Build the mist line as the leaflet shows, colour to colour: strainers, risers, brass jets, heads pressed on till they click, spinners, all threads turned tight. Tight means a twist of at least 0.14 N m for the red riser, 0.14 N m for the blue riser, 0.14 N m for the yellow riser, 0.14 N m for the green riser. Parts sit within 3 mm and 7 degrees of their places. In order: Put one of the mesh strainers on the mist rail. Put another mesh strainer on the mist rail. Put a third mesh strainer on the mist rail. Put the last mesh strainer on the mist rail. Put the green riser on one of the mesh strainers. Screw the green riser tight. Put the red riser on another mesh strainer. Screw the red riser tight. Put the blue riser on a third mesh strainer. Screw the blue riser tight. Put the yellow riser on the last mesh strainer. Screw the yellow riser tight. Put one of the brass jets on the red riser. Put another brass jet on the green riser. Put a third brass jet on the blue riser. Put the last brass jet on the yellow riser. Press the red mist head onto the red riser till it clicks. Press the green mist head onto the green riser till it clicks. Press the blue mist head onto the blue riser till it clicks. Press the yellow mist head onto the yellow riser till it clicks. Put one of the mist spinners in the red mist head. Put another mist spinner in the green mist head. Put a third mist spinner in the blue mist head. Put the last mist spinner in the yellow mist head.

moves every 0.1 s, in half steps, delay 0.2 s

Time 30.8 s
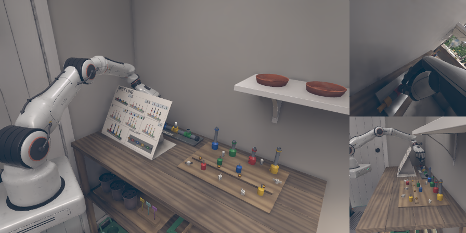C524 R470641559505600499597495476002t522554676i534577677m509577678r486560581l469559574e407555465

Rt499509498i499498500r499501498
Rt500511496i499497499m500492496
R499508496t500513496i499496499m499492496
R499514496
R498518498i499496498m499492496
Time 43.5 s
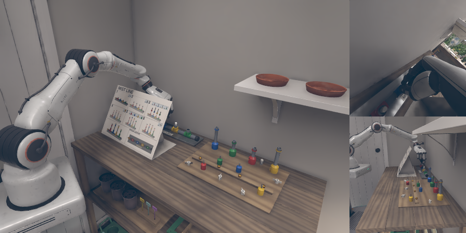C524 R488640546505600501597496475000t523554676i534573678m508577678r485561580l469560572e415545456

hold
hold
R501506496t500509497i499496498m500494497
R499512496t500511497i498495498
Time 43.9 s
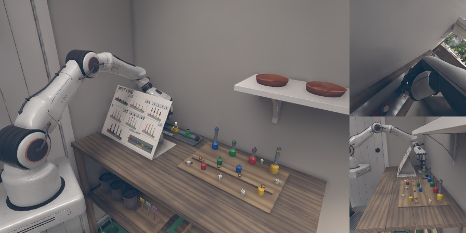C524 R488642546505600501597496475000t523555676i534573678m508577678r485561580l469560572e415546457

R499516496502500500500t500512496m500493497
R499516496
R499508496502500500500m500494498
R499502496
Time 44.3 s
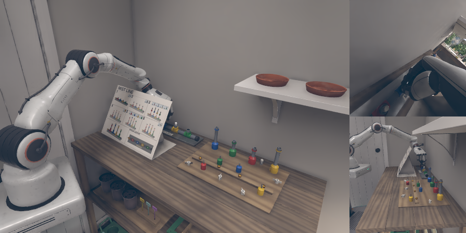C524 R488643546505600502597496475000t523555676i534573678m509577677r485561580l469560572e415546457

R499500496
hold
hold
R498500498500498500500t499506498i499497499m500497499
Rt500499500i500499500m500499500
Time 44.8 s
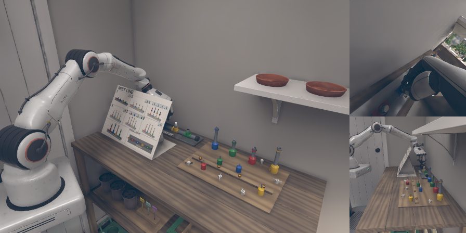C524 R488643546505600502597496475000t523555676i534573678m509577677r485561580l469560572e415545457

R499500496500496500500i500501500m500501500
Rt500499500i500502500m500502500
R501500496500498500500t500498500i500503500m500503500
R500496498502498500500t500497500i500503500m500503500
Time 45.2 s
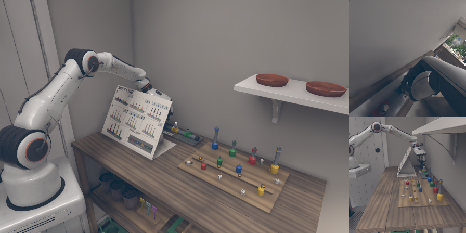C524 R488643546505600502597496477001t523553676i534574678m509578677r485561580l469560572e415545456

R501478496502498500500t499492500i501511499m500510500r500497504l501497503
R506456493500496500500t499491500i501515499m501513501r501495505l500498504
R521442476496492499500t499495500i499515499r500498508l501497508
R540444457494486499500i499506501m500502501r500499506l501500505
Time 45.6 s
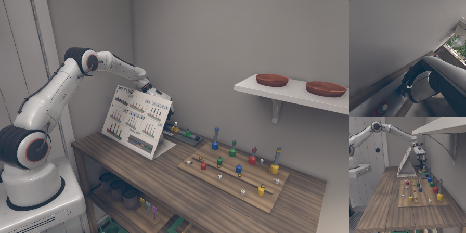C524 R488641546505600503598496479015t522547676i535581677m509585677r486559582l469558574e415544455

R557454443494482499500t499500500i499500501r500499505l501500503
R565462434492478500500i500497501m500498500r500500503l500500502
R568470429490476498500i500498500r500500503l500500502
R568474429491476496500r500500503l500500502
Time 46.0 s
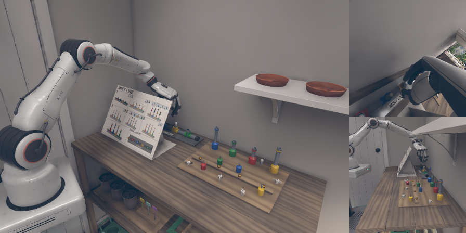C524 R498630536505600499599494490025t521544676i534590678m509590678r486556590l469557580e416536448

R568478429493478496500r500500503l501500502
R569480427493478496500r500501502
R569482427491476496500l501499501
R568484429491476496500l500499501
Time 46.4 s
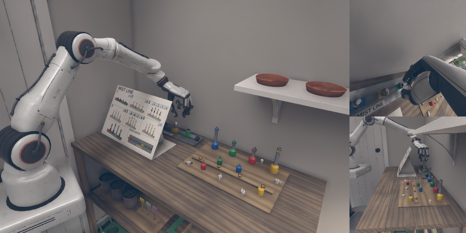C524 R515625518508599492599493511024t521544676i534589678m509589678r486557594l470556583e421527435

R571486427493476494500
R571486425493476494500
R569488427493476492500
R568490429493476492500
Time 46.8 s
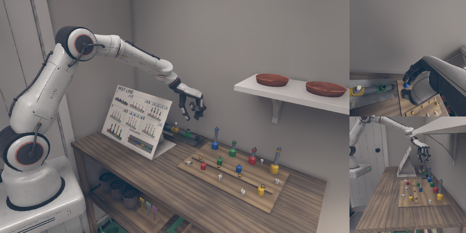C524 R531622502513598487595492531024t521544676i534589678m509589678r486557594l469555584e425523426

R569494425493476492500
R569500427493478492500
R567506426493478492500
R561514433495478493500
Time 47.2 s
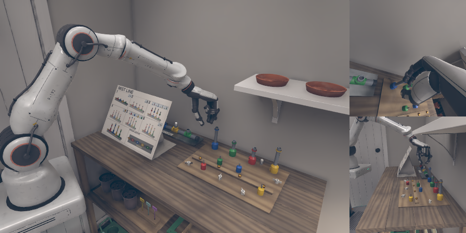C524 R545621488519597485588490546024t521544676i534589678m509589678r486557594l469555584e428522420

R545524450497484495500
R527530471497490495500
R509518488
hold
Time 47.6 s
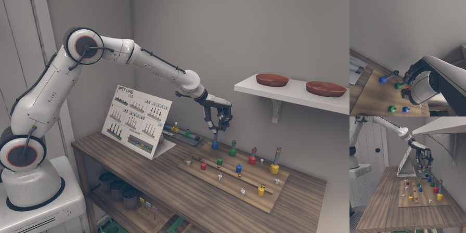C524 R557625476525596484580489559024t521544676i534589678m509589678r486557594l469555584e434524415

hold
hold
hold
hold
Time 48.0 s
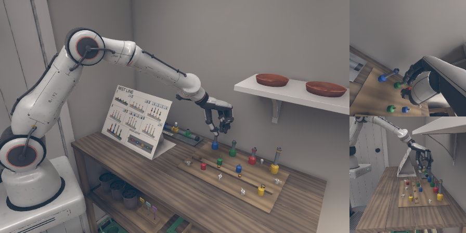C524 R558627475526595484579488560024t521544676i534589678m509589678r486557594l469555584e435524415

R498500500
hold
hold
R498498500
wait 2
Rt500498501i500503501m500499499
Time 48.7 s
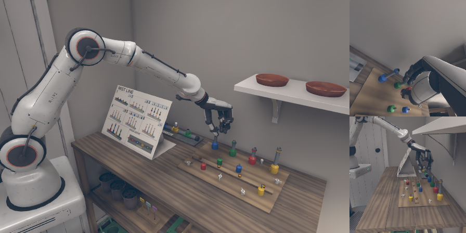C524 R557627476526595484579488560024t521544676i534589678m509589678r486557594l469555584e435524415

Rt500486503i499518504m499489492
Rt500466503i497537503m498474466
Rt500452499i493545499m499474444
Rt501460496i490538494m501490448
Rt500475496i491521495m502498470
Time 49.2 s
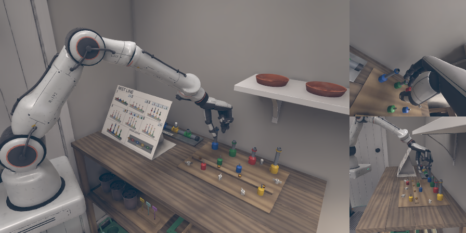C524 R557627476526595484579488560053t521519680i532619682m507567652r486557594l469555584e435524415

Rm501499489
Rm500500493
hold
hold
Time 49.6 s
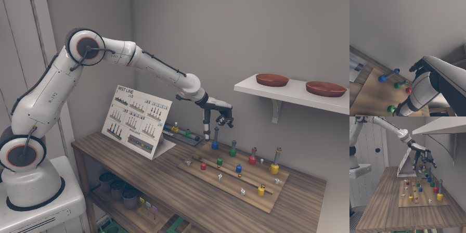C524 R557627476526595484579488560098t521485675i521648676m509560609r486557594l469555584e435524415

hold
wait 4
R498492498500496500500t500509501i500496501
R499486494502490500500t500514501i500490501
R501480486502486500500t500515501i500488501
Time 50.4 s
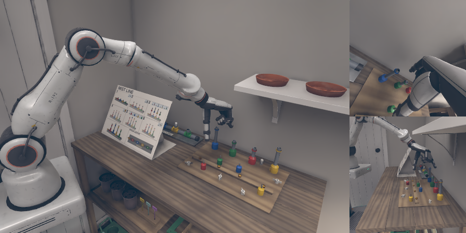C524 R557627476526595484579488560099t521485675i521647677m509562605r486557594l469555584e435524415

R505478477500484500500t500513500i500490499
R509480465500484498500t500513500i500490499
R512486455500484498500t500513500i500489500
R513492450500486498500t500513500i500487500
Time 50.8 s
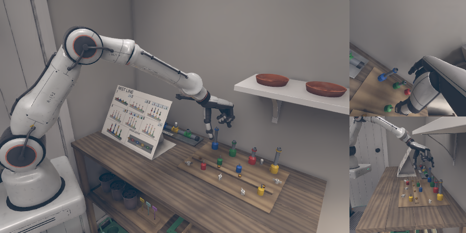C524 R558623472528595487572488568071t521505677i521631678m509562605r486557594l469555584e434523411

R516496446500486498500t500511500i500487500
R517500440500488498500t500510500i500488500
R519500439499490496500t500509500i500488500
R519502441499490496500t500509500i500488500
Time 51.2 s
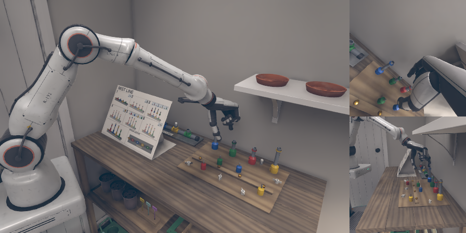C524 R561622463531595490565487575049t521519677i521616678m509562605r486557594l469555584e435522406

R520504443499490496500t500509500i500488500
R522504443498490498500t500509500i500488500
R525504442499490496500t500510500i500488500
R528504445499490496500t500510500i499495500
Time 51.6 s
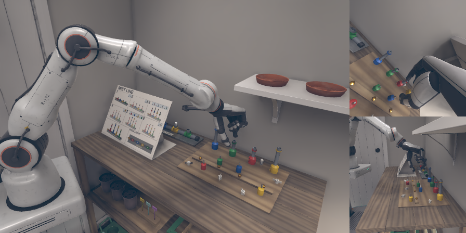C524 R566623450534594492559485579030t521530677i522601678m509562605r486557594l469555584e437522401

R531506449499490496500t500505500i500495500
R535504452497490493500t500504500
R539506453498490491500t500501499i500497499
R545504463498488491500t501506498i501493498m500500498r500500498l501500499
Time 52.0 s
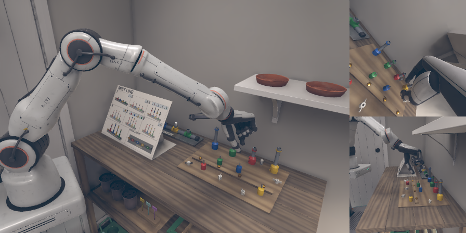C524 R574624437538592494551484584013t521542677i522590678m509562605r486557594l469555584e443526396

R551508472498488491500t501500500i500499500m499500500r500500499l501500500
R552514487498488491500t500504499i501496499m499500499r500500499l501500499
R549520502498488491500t500508498i501493498m500500496r500500496l500500497
R545522518499490494500t501511497i502489497l501500496
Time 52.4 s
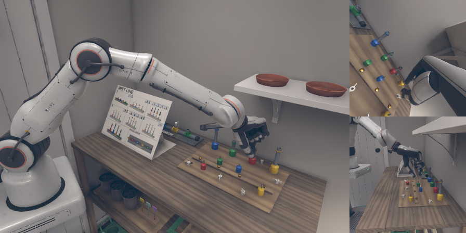C524 R583626430543590496543483589007t522545675i523585677m509562604r486557593l470555584e450531393

R540524531499490496500m500500495r500500496l501501496
R534524542499492496500t499492503i499510503m499500503r500500503l500500503
R529524545499494496500m500500503r500500503l499500504
R527524547m500500503r500500503l500500503
